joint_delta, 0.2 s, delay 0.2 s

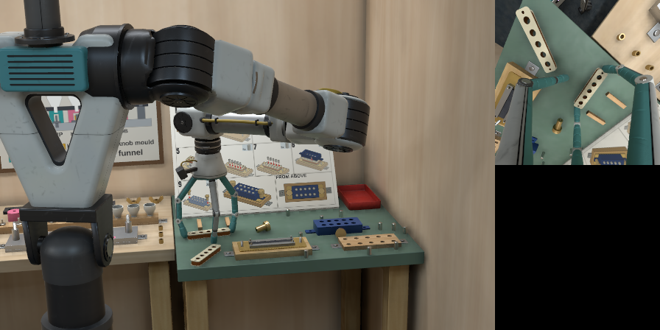R joints 60 45 -81 116 65 -88 48, 492 -151 13, 0 1 -100, 92 38 0, 90, tips 0 -27 200, 55 31 199, -56 31 199. Torso joints 439. Base. Camera -1154 -473 653, 95 13 -27, 13 -99 -3

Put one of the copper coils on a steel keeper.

R527520520536538470508485t500500500i484498500m516498500 B500500500
